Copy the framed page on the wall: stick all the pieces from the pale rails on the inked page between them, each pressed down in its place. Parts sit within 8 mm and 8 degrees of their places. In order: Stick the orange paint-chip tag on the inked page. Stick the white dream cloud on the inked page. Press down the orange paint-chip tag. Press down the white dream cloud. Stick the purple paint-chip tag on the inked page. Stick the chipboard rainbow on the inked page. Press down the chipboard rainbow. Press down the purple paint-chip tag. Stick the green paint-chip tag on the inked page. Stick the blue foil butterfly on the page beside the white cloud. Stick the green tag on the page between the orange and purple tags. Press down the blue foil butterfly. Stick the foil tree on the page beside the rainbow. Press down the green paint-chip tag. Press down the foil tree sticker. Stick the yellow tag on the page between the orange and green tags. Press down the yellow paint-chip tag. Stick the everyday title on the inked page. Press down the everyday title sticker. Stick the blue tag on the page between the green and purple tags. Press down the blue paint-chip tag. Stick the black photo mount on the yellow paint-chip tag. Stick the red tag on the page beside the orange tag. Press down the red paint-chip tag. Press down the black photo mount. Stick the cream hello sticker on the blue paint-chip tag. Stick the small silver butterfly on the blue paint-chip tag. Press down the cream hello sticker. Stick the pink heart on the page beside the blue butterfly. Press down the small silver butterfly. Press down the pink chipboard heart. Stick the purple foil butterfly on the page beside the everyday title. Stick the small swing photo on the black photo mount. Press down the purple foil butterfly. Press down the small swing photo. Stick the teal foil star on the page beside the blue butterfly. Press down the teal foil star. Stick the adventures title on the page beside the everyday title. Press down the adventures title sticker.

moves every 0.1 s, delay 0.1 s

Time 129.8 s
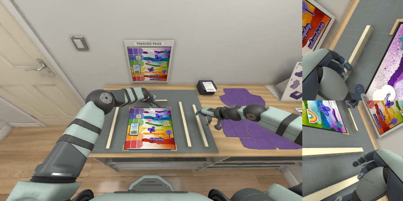C551 R575646332500600499445501583048t513498604i512581604m505537562r492534555e619566257 L497662373499600497470497405020t513483591i514438591m505464562r492466556e452574305 E500550

L456500524501484499500
L464500518501484499500
L475499512501486500500
L488498505501491500500
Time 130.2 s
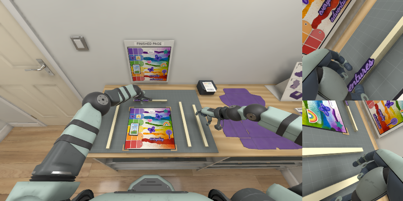C551 R575646332500600500445501583048t513498604i512581604m505537562r492534555e619566257 L478662384500600499496499400020t513483591i514438591m505464562r492466556e449578305 E500550

hold
hold
hold
hold
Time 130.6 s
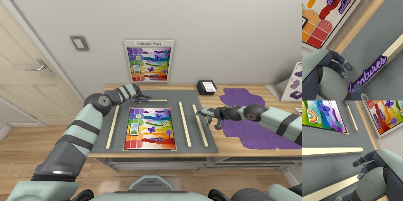C551 R575646332500600500445501583048t513498604i512581604m505537562r492534555e619566257 L476662385500600500501500400020t513483591i514438591m505464562r492466556e449578305 E500550

hold
L498500499
L497500499
L497499498
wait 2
